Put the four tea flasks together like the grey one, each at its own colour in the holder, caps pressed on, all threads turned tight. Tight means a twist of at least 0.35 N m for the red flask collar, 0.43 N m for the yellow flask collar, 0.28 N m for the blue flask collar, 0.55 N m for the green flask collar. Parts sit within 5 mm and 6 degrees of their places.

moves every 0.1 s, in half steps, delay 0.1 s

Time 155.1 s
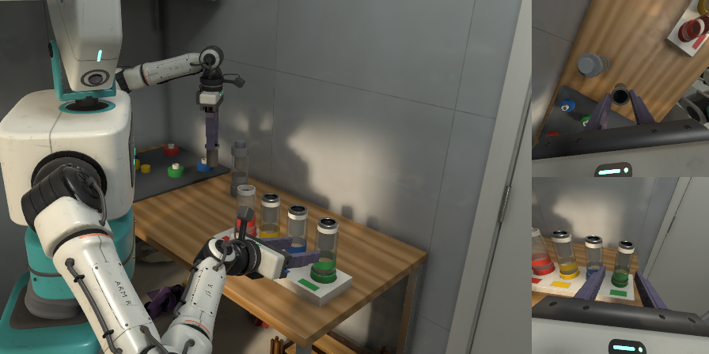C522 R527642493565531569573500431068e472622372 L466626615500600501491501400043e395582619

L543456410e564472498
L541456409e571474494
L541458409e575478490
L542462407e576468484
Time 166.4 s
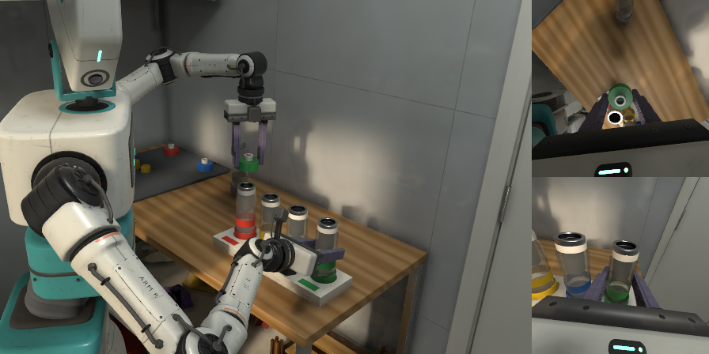C522 R545650509567531568571500430051e482629390 L495623570499600501594501534056e431567611

L565474416499482497500e576464443
L564474414499482497500
L564478414500484500500
L564480414500484500500
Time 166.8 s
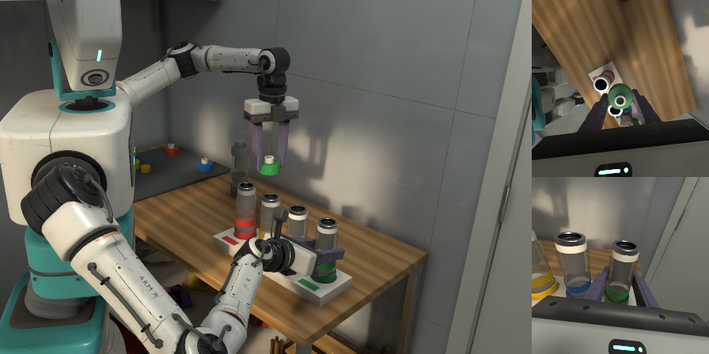C522 R545650509567531568571500430051e482629390 L509617551500600500589500546056e448559598

L564482414499484497500
L562486413499484497500
L562490413499484497500
L565494412501486498500
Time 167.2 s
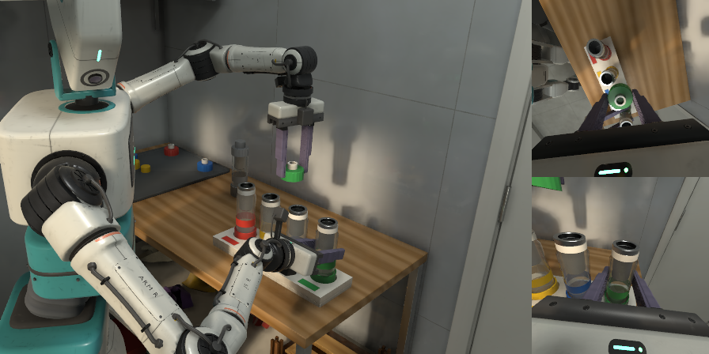C522 R545650509567531568571500430051e482629390 L523613532499600500582501557056e463556580

L564500414501486498500
L557510417499488497500
L553518426499490497500
L542528443501492498500
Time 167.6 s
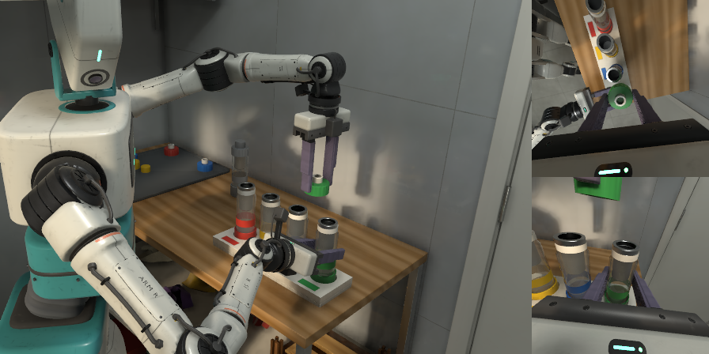C522 R545650509567531568571500430051e482629390 L535614513499600500576501565056e473557556

L530534460
L518532478
L506526492498500499500
L503516499
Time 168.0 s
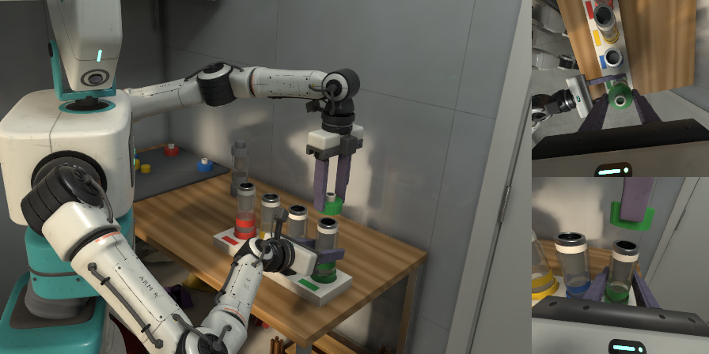C522 R545650509567531568571500430051e482629390 L541621505500600500574500567056e476563542

hold
hold
hold
hold
L499510502
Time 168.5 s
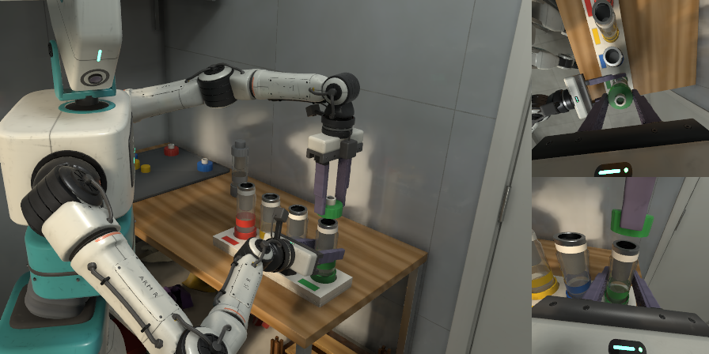C522 R545650509567531568571500430051e482629390 L541622505500600500574500567056e477564542

L499522502
L499526502
L500522500
L501518498
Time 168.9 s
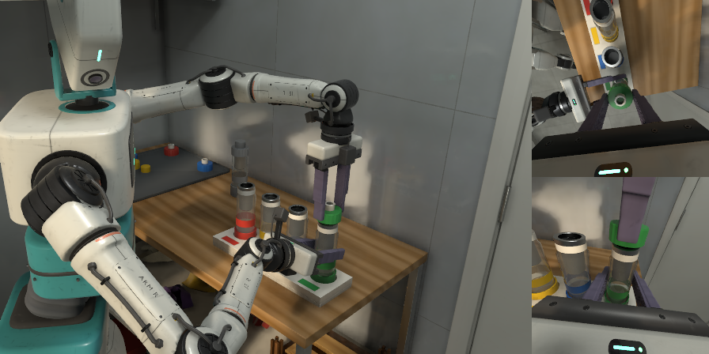C522 R545650509567531568571500430051e482629390 L541626505500600500574500567056e477565544

L501514498500502500500
L500510500500516500500
L500508500500530500500
L501506498500538500500
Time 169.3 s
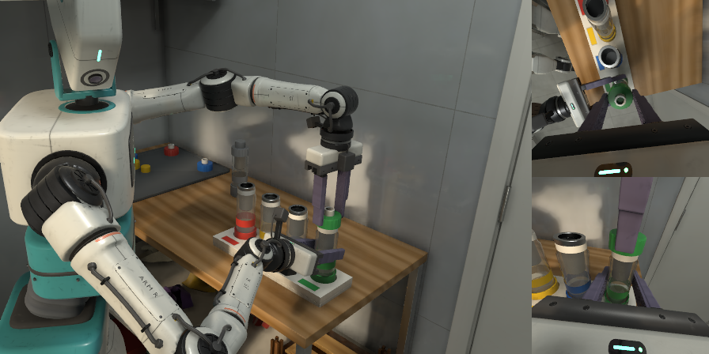C522 R545650509567531568571500430051e482629390 L541629505500600500579500561056e477567544

L501506498500538500500
L500504500500538500500
L500504500501538498500
L500502500501538498500
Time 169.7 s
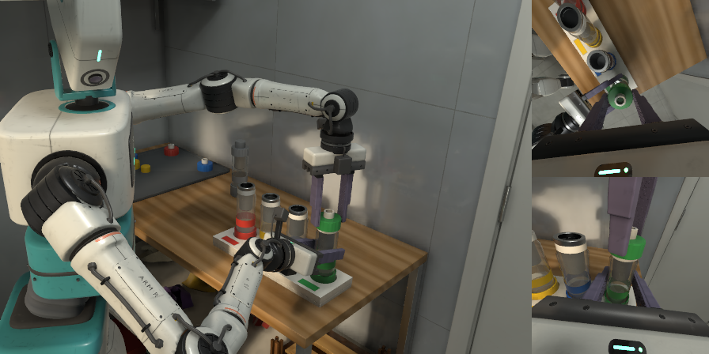C522 R545650509567531568571500430051e482629390 L541631505500600500594500535056e478568544

L502504501500538500500
L502506501500540500500
L502506501500536500500
L500506500500522500500
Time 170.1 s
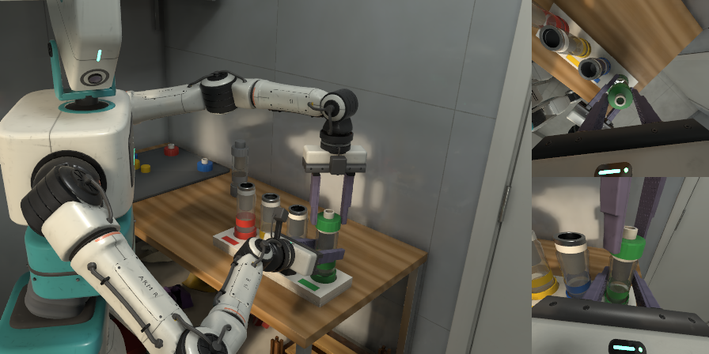C522 R545650509567531568571500430051e482629390 L541631505500600500600500507056e478568544

hold
hold
L502502501500510500500
L500498500500518500500
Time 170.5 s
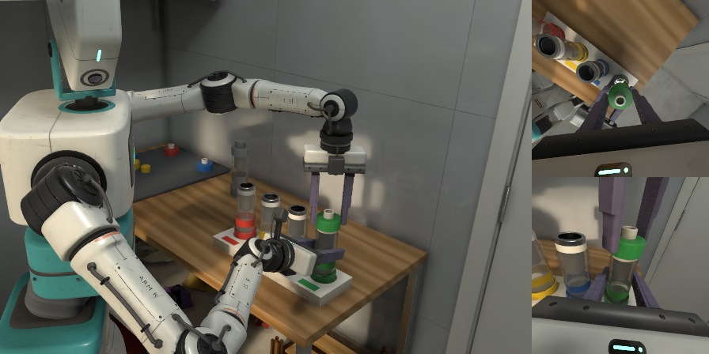C522 R545650509567531568571500430051e482629390 L541631505500600500600500499056e478568545

L500498500500522500500
L499498502501522498500
L499498502500522500500
L500498500500524500500
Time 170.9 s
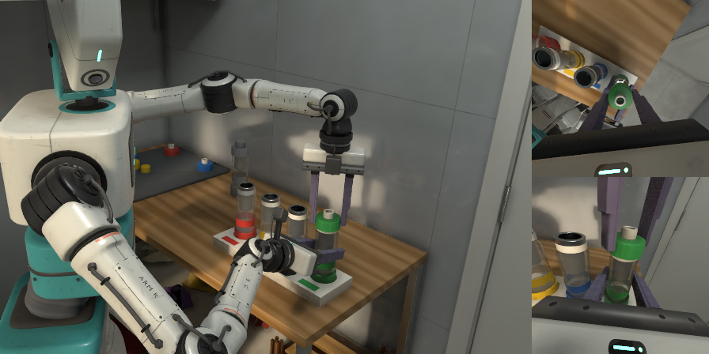C522 R545650509567530568571500430051e482629390 L541631505500600500598500483056e478568545

L501498498500524500500
L499498497500522500500
L501498498500522500500
L503498499500524500500
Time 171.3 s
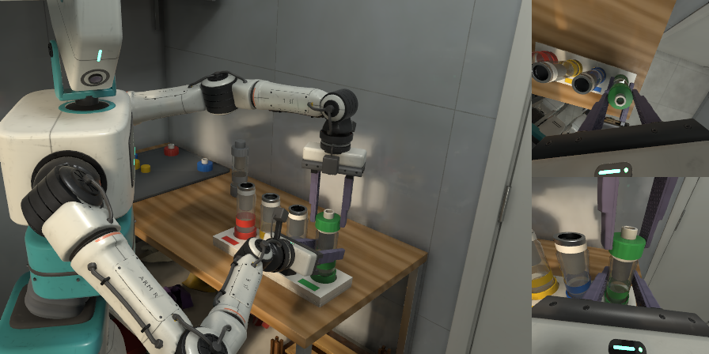C522 R545650509567531568571500430051e482629390 L541631505500600500594500466056e478569545

L502498501500524500500
R499502502500500500500 L502498501500522500500
L501498503501522498500
L499498502501524498500
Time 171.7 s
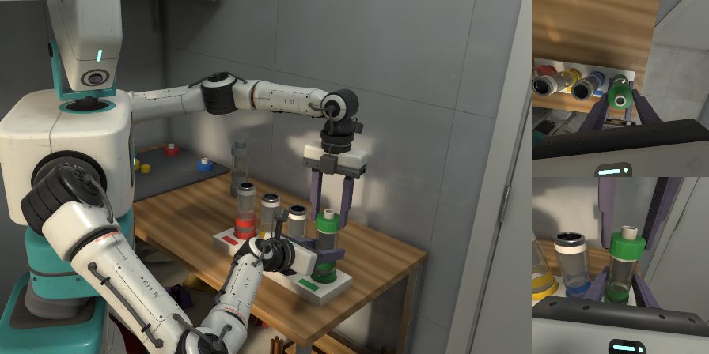C522 R545650509567531568571500430051e482629390 L541631505500600500587500450056e478569544

L499500502500524500500
L500500500500522500500
L500502500500522500500
L500502500500522500500
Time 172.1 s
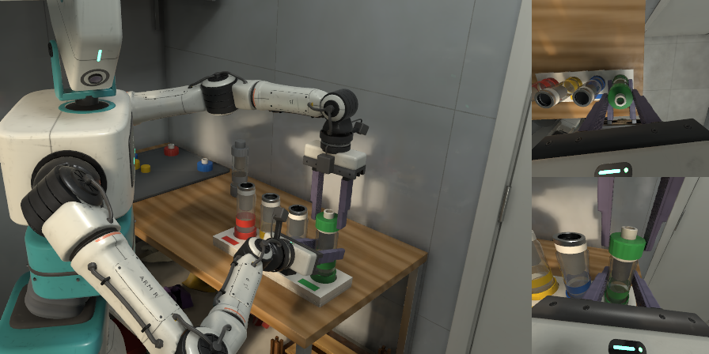C522 R545650509567531568571500430051e482629390 L541631505500600500576500436056e478569545

L500504500500524500500
L500506500500522500500
L500506500500514500500
hold
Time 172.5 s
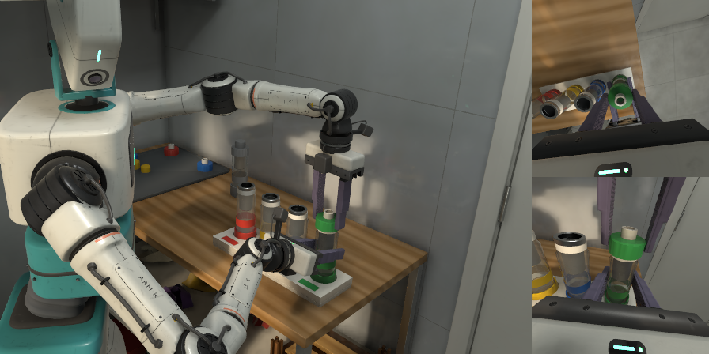C522 R545650509567530568571500430051e482629390 L541631505500600500565500424056e478569545

hold
L500492500
L500482500500496500500
L500472500500482500500
R499506497 L501466498498468499500
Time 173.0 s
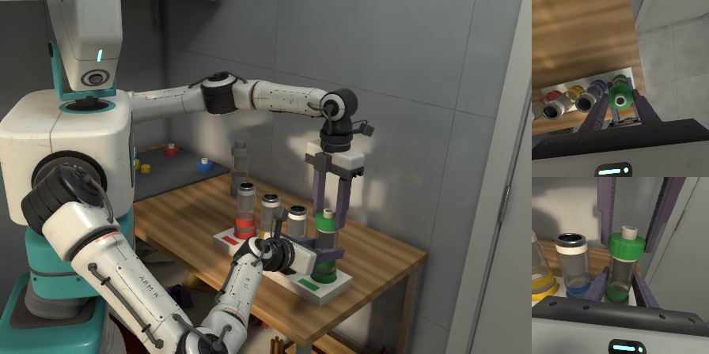C522 R545649509567530568571500430051e482629390 L541630505500600501565500424056e478569545

L501466498498462499500
L501466498497462501500
L501466498497462501500
L501466498497460501500
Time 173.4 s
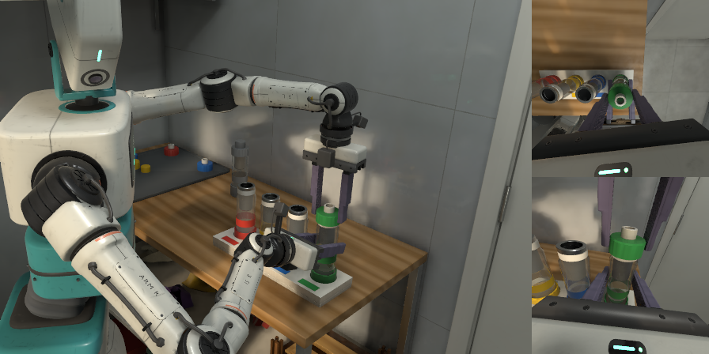C522 R545646509567529569572500430051e483628390 L541627505500600501582500443056e477567544

L500470500500460500500
L500472500500464500500
L500474500498478499500
hold
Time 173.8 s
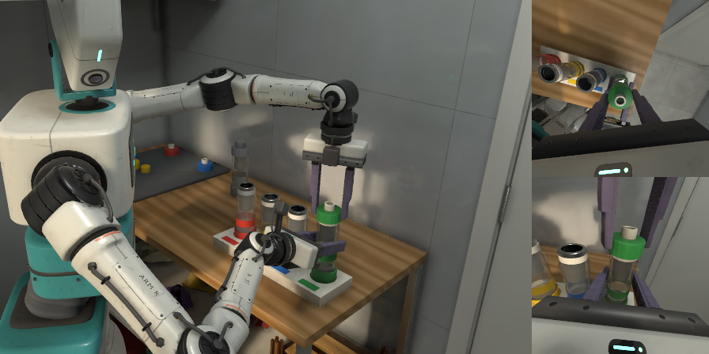C522 R545645509567528569572500430051e482628390 L541626505500600501595500469056e477566543

L500474500
L501474498499500502500
hold
hold
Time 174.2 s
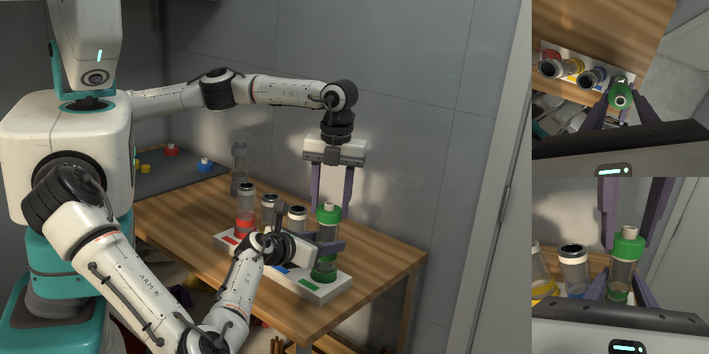C522 R545645509567528569572500430051e483628390 L541626505500600501596500472056e477566543

hold
hold
L498484499
L497494501
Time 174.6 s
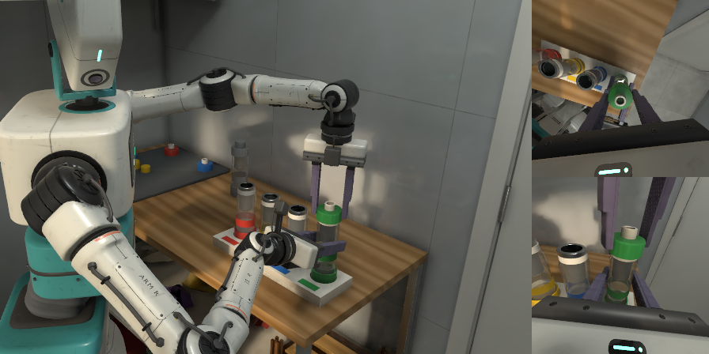C522 R545645509567528569572500430051e483628390 L541626505500600501596500472056e477566543

L497498501
L500500500
L500500500
L500502500
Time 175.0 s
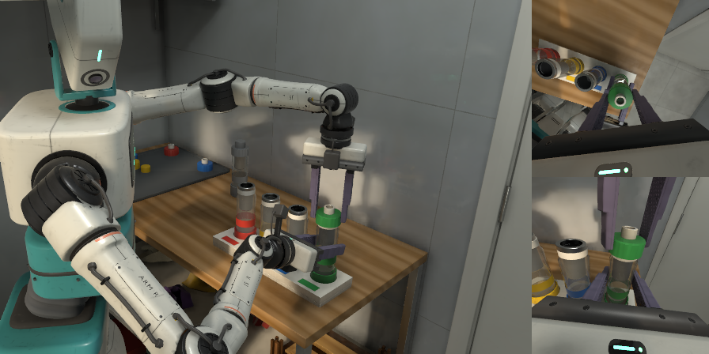C522 R545647509567529568572500430051e482629390 L541628505500600500596500472056e477567544

L500502500500508500500
L500502500501518498500
L500500500501524498500
L500500500501524498500
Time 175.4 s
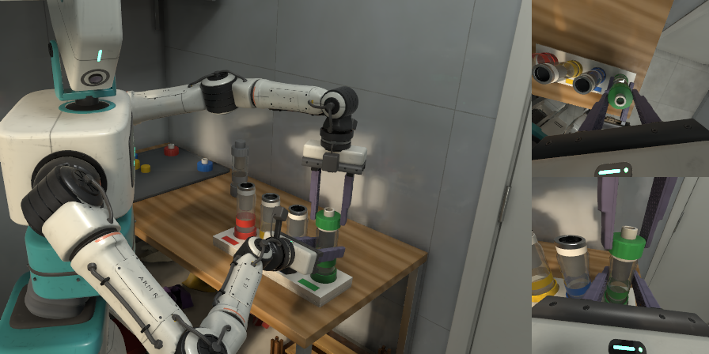C522 R545649509567529568571500430051e482629390 L541630505500600499593500464056e478568545

L499500502503524499500
L498500504503524499500
L497498501501522498500
L498496499501522498500
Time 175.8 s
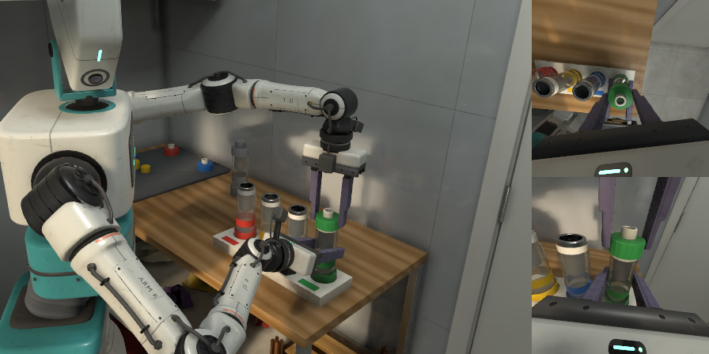C522 R545649509567529568571500430051e481630390 L541630505500600500585500448056e478569545

R501506498 L499496497502518501500
L499498497502512501500
L501498498501508498500
L501496498501508498500
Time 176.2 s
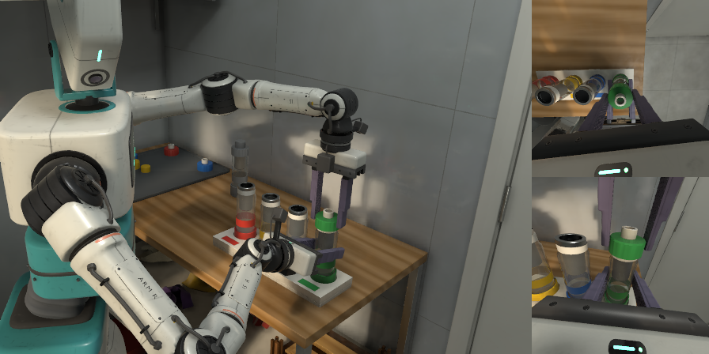C522 R545649509567529568571500430051e481630390 L541630505500600500579500438056e478569545

L501496498500508500500
L501496498500508500500
L503496499501514498500
L503496499501520498500
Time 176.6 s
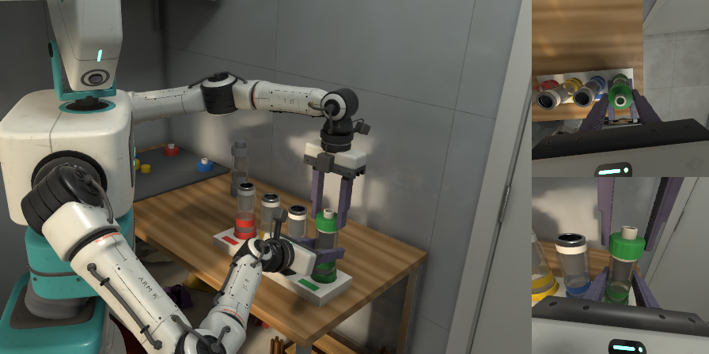C522 R545650509567530568571500430051e481630390 L541630505499600500575500433056e478569544

L504496500501522498500
L504496502501524498500
L503496504501524498500
L500496504501522498500
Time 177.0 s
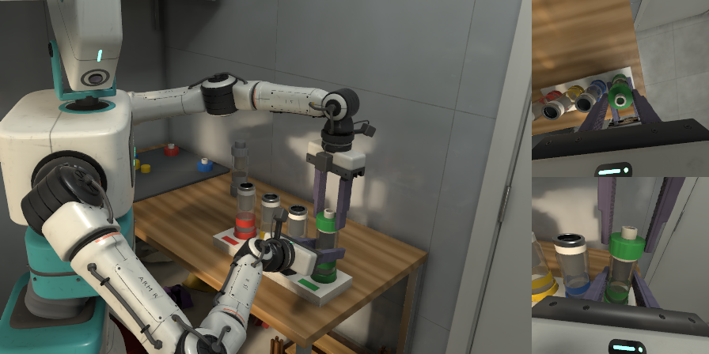C522 R545650509567530568571500430051e481630390 L541630505499600500562500421056e478569544

L499496502501522498500
L500498500501522498500
L500498500501524498500
L500500500501524498500
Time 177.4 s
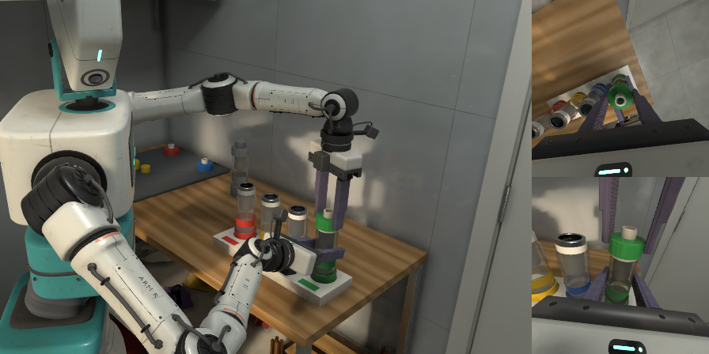C522 R545650509567530568571500430051e481630390 L541630505499600500548500412056e478569544

L500500500501522498500
L500500500501520498500
L502500501501514498500
hold
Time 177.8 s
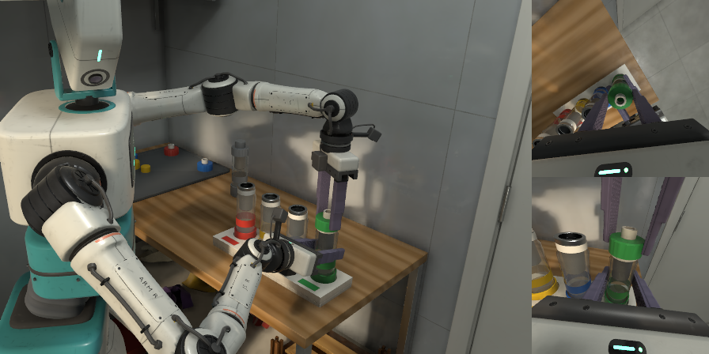C522 R545650509567530568571500430051e481630390 L541631505499600500533500406056e478570545

hold
hold
L500500500501546498500
L500500500501590498500
L502500501501606498500
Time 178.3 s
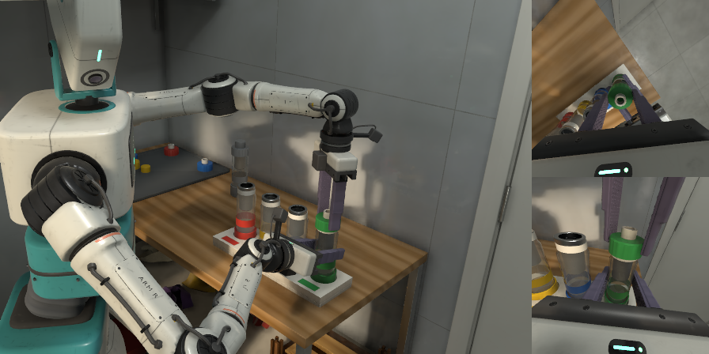C522 R545650509567530568571499430051e481630390 L541631505499600500519500402056e478570545

L502500501501608498500
L502500501498608499500
L501500498498608499500
L501500498500610500500
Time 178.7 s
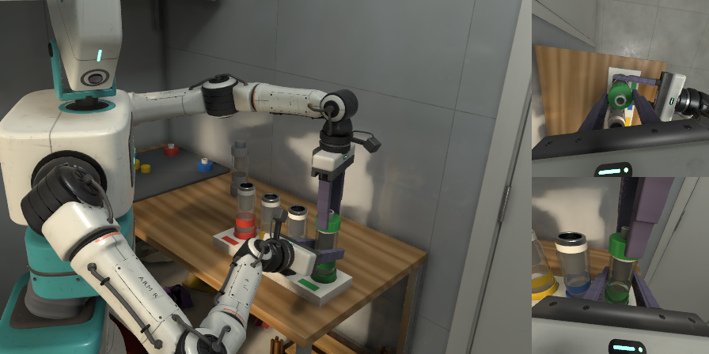C522 R545650509567530568571499430051e482629390 L541631505500600500443500418056e478571545

L501500498499610497500
L500500500498608499500
L500500500498608499500
L500500500498608499500
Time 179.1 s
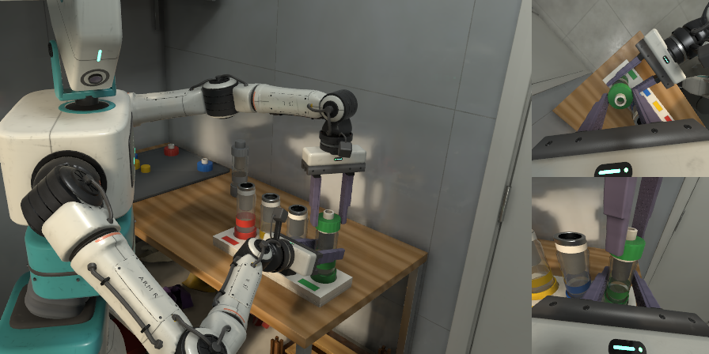C522 R545650509567530568571499430051e482629390 L541631505500600500401500486056e478571545

L500500500500608500500
L501500498500608500500
L501500498500608500500
L500500500499608502500
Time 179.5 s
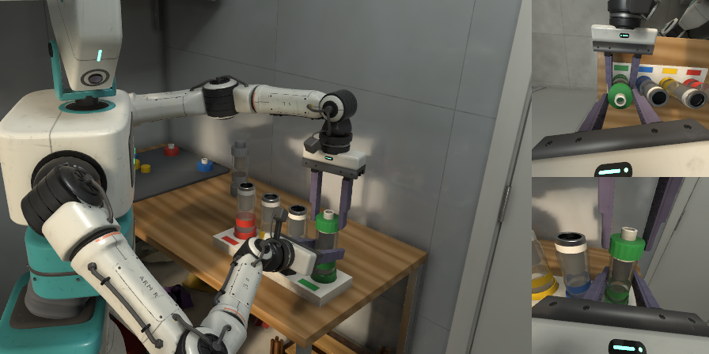C522 R545650509567531568571500430051e482629390 L541631505501600500422500562056e478572546

L500500500499608502500
L500500500500610500500
L500500500500606500510
L500500500502580501500
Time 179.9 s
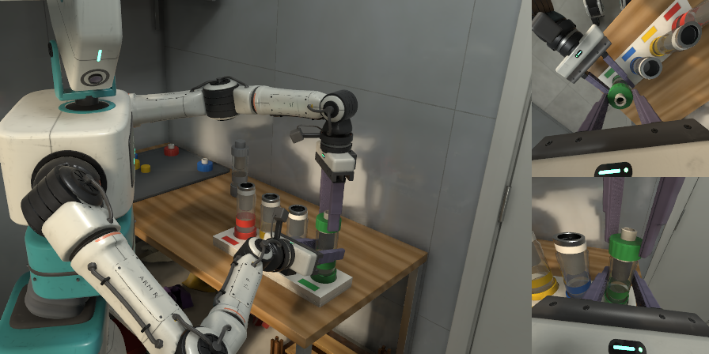C522 R545650509567531568571500430051e482629390 L541631505500600500492500600056e478573546

L500500500502552501500
L499500502500526500500
L499500502500508500500
L500500500
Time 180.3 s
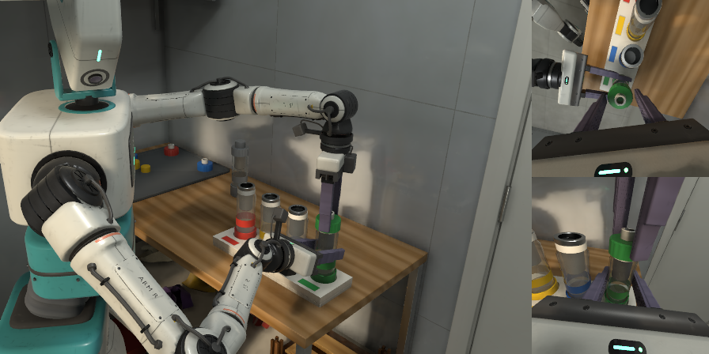C522 R545650509567530568571500430051e481629390 L541631505500600500535500594066e478573546

hold
hold
hold
L500500500500456500500
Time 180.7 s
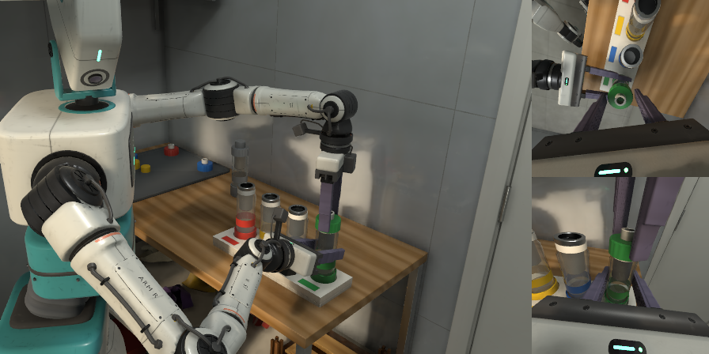C522 R545650509567530568571500430051e481629390 L541631505500600500535500594066e478573545

L500500500500412500500
L500500500500396500500
L500500500500394500500
L500500500500394500500
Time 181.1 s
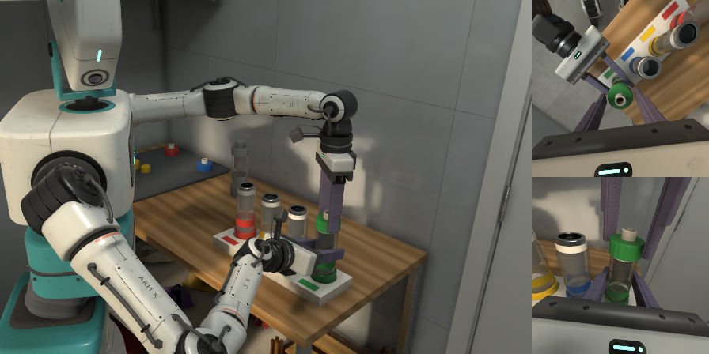C522 R545650509567530568571500430051e482629390 L541631505500600500474500597066e478572545

L500500500500394500500
L502500501500394500500
L502500501500394500500
L500502500500394500500
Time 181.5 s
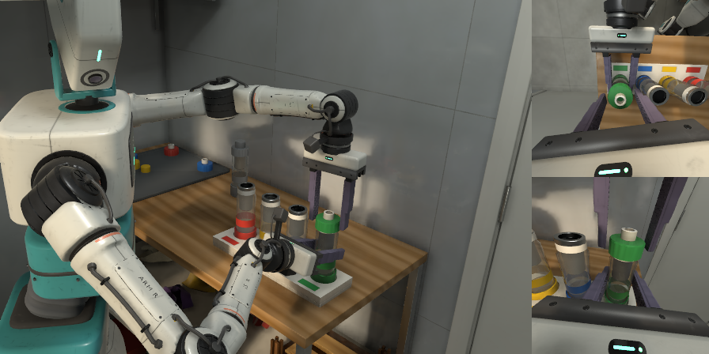C522 R545650509567530568571500430051e482629390 L541631505500600500413500549066e478572545

L500502500498394499500
L500500500498396499500
L500500500500396500500
L500500500500394500500
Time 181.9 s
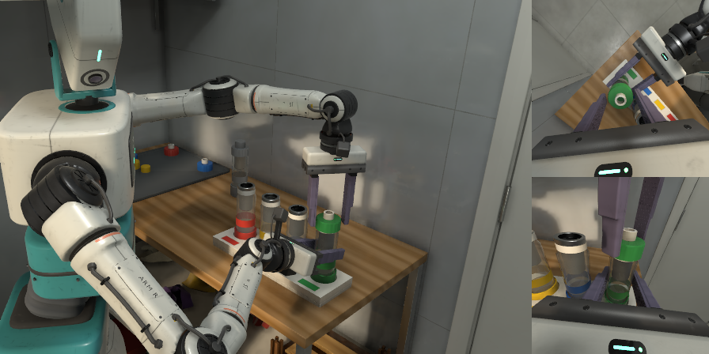C522 R545650509567531568571500430051e482629390 L541631505500600500404500472066e478572546

L500500500500394500500
L500500500500394500500
L500500500500394500500e499490497
L500500500500394500500
